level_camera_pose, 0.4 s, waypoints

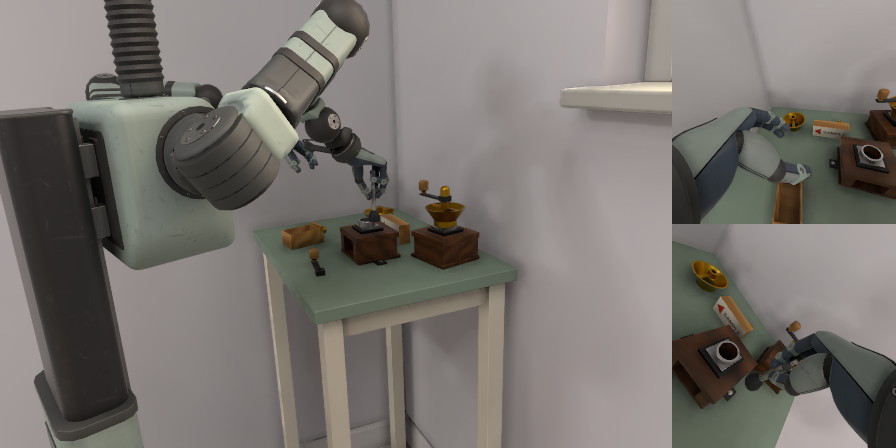R 61 268 1128, 10 99 8, 85 -13 51, 3, tips 13 31 104, 20 46 105, 5 47 104, -8 36 47. L -91 226 1295, 55 77 -33, -51 0 -86, 54, tips 13 -6 105, 20 -72 106, 5 -73 105, -8 -33 55. Base. Camera 429, -2 28 96, 100 7 0
R515567532510599508585487551003t500500500i500500500m500500500r500500500 L477557574555577467449500414054t500500500i500500500m500500500r500500500 B500500500

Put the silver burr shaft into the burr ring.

R512565546511599508585486551000t502511496i498494498m500494497 L477557574555577467448500414054
